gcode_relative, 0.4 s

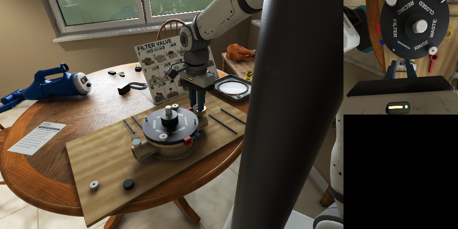R 282 423 162, 0 0 -100, 31 95 0, 26. Base. Camera -214 145 529, 64 51 -57, 56 -82 -10

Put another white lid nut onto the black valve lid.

G91 G1 X-31.0 Y-8.9 Z-6.1 A0.0 B0.1 C12.3 S14.0
